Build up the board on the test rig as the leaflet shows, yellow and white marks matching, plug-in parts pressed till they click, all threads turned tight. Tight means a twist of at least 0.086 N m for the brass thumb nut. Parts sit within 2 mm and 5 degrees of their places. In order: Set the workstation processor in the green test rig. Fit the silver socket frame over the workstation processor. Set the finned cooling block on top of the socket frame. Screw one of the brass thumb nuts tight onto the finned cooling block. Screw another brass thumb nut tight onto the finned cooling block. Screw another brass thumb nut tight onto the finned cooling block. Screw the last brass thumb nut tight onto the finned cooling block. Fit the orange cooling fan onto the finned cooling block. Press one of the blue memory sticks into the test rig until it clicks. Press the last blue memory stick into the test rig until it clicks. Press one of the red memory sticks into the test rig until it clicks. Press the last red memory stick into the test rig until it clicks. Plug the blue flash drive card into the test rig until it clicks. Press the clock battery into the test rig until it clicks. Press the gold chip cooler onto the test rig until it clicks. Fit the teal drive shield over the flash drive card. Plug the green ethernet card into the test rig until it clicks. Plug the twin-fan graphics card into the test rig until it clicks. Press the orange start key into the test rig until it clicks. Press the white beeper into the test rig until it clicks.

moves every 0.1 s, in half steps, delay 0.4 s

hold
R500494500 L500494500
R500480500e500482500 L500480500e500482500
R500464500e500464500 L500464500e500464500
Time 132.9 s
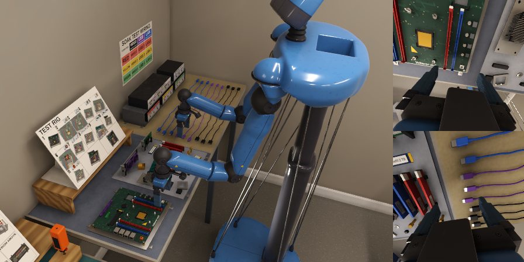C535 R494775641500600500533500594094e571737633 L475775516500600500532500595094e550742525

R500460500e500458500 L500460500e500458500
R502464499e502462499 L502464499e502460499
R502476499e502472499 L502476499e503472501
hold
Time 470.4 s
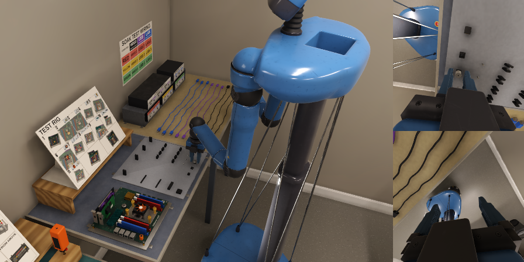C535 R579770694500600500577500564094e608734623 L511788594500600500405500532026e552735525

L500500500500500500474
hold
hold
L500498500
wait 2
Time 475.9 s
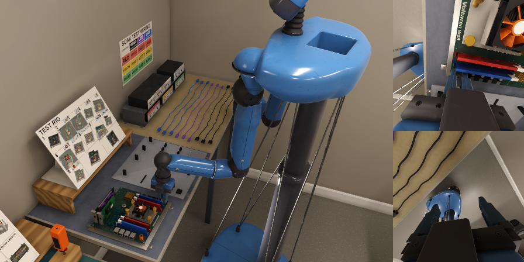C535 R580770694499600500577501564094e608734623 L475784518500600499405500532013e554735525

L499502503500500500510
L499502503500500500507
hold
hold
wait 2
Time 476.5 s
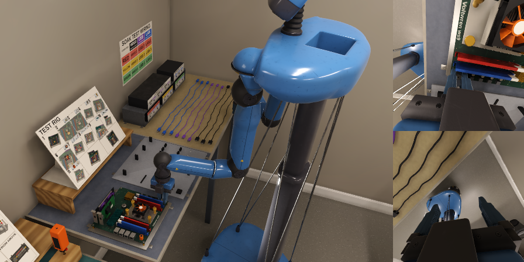C535 R580770694500600500577500564094e608734623 L475784518500600498405500532013e554735525

hold
L501498497
hold
hold
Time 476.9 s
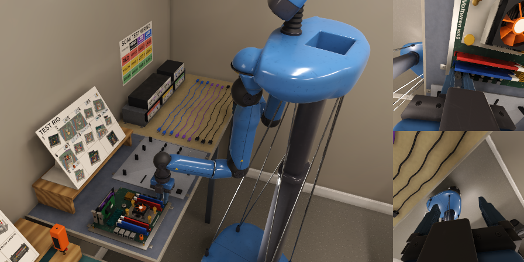C535 R579770694500600500577500564094e608734623 L475784519500600499405500532020e554735525

hold
L500480500
L499458498500502500505
L499452492498510501500
L498454484496520501524
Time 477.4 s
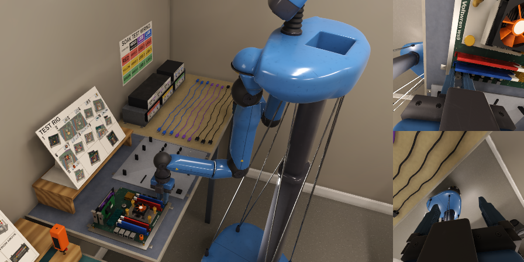C535 R579770694500600500577500564094e608734623 L475784519500600499405500532020e554735525

L492462475491540505500
L490470469487558510540
L488472464485564510526
L487472462485566512530
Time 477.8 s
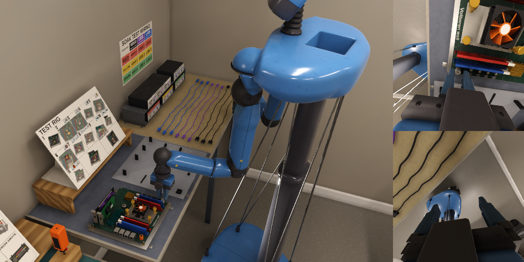C535 R579770694500600500577500564094e608734623 L475776517499600498407500537020e553735525

L487472462489568515500
L488472464491568516518
L488474464493564516500
L488476464493560516500
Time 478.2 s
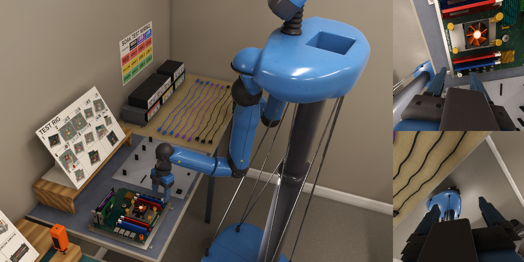C535 R579770694500600500577500564094e608734623 L473769511491599491427500568062e554735525

L487476466496564519500
L487478473501568519500
L491480476500562517500
L493484477499552515500
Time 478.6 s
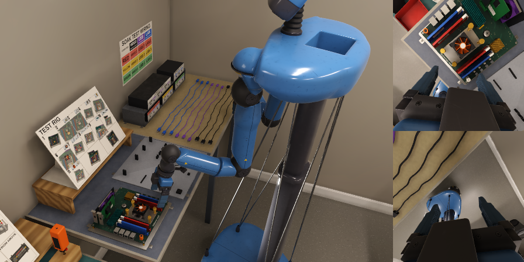C535 R579770694500600500577500564094e608734623 L470762502473596494476499597094e557734527

L495490487499530509500
L499496496499510503500
L501500502500502500500
hold
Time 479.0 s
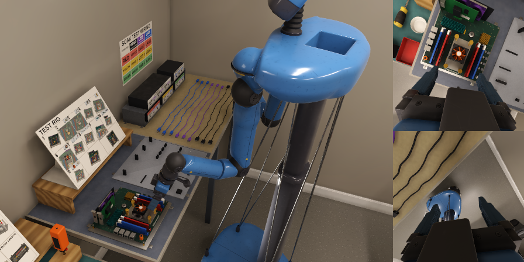C535 R579770694500600500577500564094e608734623 L468758496462592508519499598094e555735527

L500500500
hold
hold
hold
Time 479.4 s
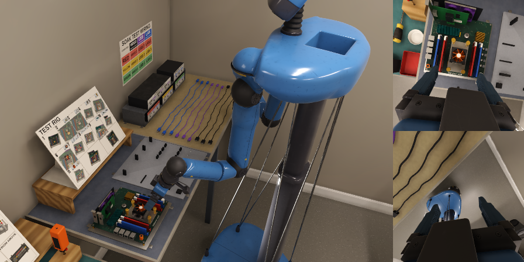C535 R579770694500600500577500564094e608734623 L467757495460590514533500595094e553735526

hold
hold
hold
hold
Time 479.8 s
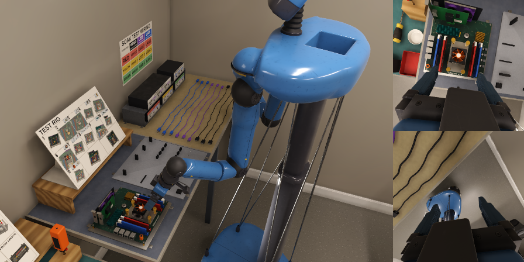C535 R579770694500600500577500564094e608734623 L467757495460591514532500595094e553735526

hold
hold
hold
hold
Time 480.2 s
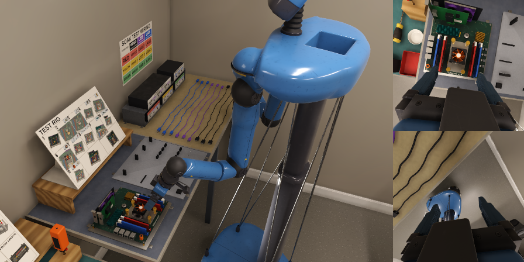C535 R579770694500600500577500564094e608734623 L467757495460591514532500595094e553735526

hold
hold
hold
hold
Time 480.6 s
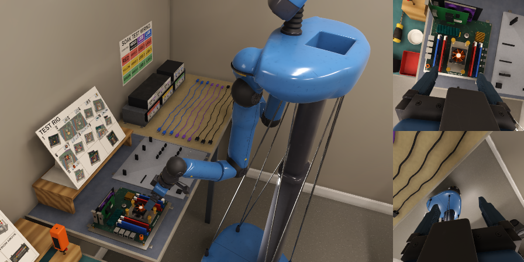C535 R579770694500600500577500564094e608734623 L467757495460591514532500595094e553735526

done
